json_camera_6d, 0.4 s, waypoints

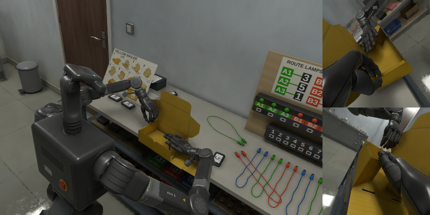R 59 246 1377, -51 47 72, -45 -86 24, 28, tips 49 106 74, 27 144 97, 4 154 102, -17 142 101, -39 123 85. L -76 72 1456, -1 86 50, -75 -34 57, 6, tips 16 -38 122, 21 -58 124, 4 -61 124, -13 -62 122, -27 -65 109. Base. Camera 1805, 7 -84 -54
{"right": {"position": [0.059, 0.246, 1.377], "rotation": [-0.728, 0.205, -0.654, -0.454, -0.859, 0.236], "gripper": 0.028, "thumb": [0.049, 0.106, 0.074], "index": [0.027, 0.144, 0.097], "middle": [0.004, 0.154, 0.102], "ring": [-0.017, 0.142, 0.101], "little": [-0.039, 0.123, 0.085]}, "left": {"position": [-0.076, 0.072, 1.456], "rotation": [-0.662, 0.370, -0.652, -0.749, -0.344, 0.566], "gripper": 0.006, "thumb": [0.016, -0.038, 0.122], "index": [0.021, -0.058, 0.124], "middle": [0.004, -0.061, 0.124], "ring": [-0.013, -0.062, 0.122], "little": [-0.027, -0.065, 0.109]}, "base": [0.000, 0.000, 0.000]}

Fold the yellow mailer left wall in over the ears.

{"right": {"position": [0.058, 0.253, 1.380], "rotation": [-0.726, 0.196, -0.660, -0.452, -0.858, 0.242], "gripper": 0.029, "thumb": [0.051, 0.104, 0.076], "index": [0.027, 0.144, 0.097], "middle": [0.004, 0.154, 0.102], "ring": [-0.018, 0.145, 0.097], "little": [-0.040, 0.122, 0.086]}, "left": {"position": [-0.076, 0.077, 1.459], "rotation": [-0.665, 0.368, -0.650, -0.746, -0.346, 0.569], "gripper": 0.015, "thumb": [0.015, -0.032, 0.124], "index": [0.021, -0.062, 0.125], "middle": [0.004, -0.062, 0.125], "ring": [-0.013, -0.062, 0.122], "little": [-0.027, -0.065, 0.109]}, "base": [0.000, 0.000, 0.000]}
